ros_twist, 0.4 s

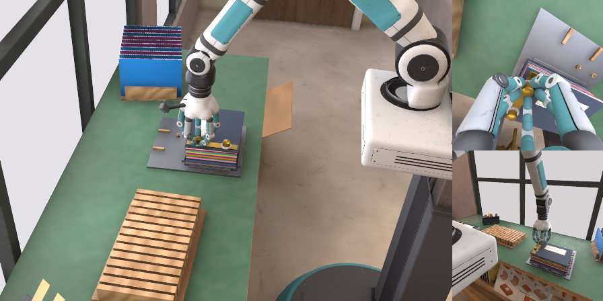R 585 -22 98, 0 0 -100, -39 -92 0, 25, tips 0 -21 146, 19 -6 146, 12 17 146, -12 16 146, -20 -7 146. Base. Camera 323 1270 1076, 11 -78 -61, -98 -18 6

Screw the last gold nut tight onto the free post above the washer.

twist: {linear: {x: 0.001, y: -0.001, z: 0.000}, angular: {x: -0.01, y: 0.00, z: 1.92}}
gripper: {position: 0.031}
thumb: {thumb_x: 0.000, thumb_y: 0.000, thumb_z: 0.000}
index: {index_x: 0.000, index_y: 0.000, index_z: 0.000}
middle: {middle_x: 0.000, middle_y: 0.000, middle_z: 0.000}
ring: {ring_x: 0.000, ring_y: 0.000, ring_z: 0.000}
little: {little_x: 0.000, little_y: 0.000, little_z: 0.000}
cmd_vel: {linear: {x: 0.000, y: 0.000}, angular: {z: 0.000}}
